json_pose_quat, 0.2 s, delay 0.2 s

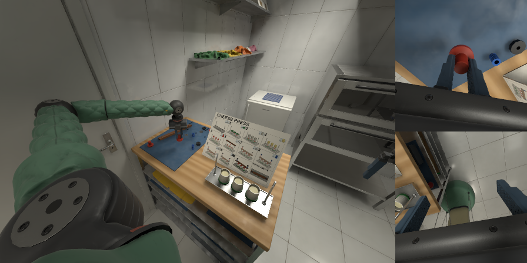R 669 -213 1201, 0 0 -100, 0 -100 0, 110. L 572 632 1013, 0 0 -100, 72 -69 0, 21. Base. Head 42 34. Camera 125 63 1542, 61 55 -57, 67 -74 0
{"right": {"position": [0.669, -0.213, 1.201], "rotation": [0.000, 1.000, 0.000, -0.001], "gripper": 0.110}, "left": {"position": [0.572, 0.632, 1.013], "rotation": [0.001, 0.920, 0.393, 0.000], "gripper": 0.021}, "base": [0.000, 0.000, 0.000], "head": [0.733, 0.597]}

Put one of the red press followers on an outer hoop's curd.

{"right": {"position": [0.670, -0.214, 1.200]}, "left": {"position": [0.594, 0.528, 1.026], "rotation": [0.001, 0.920, 0.392, -0.002], "gripper": 0.017}}
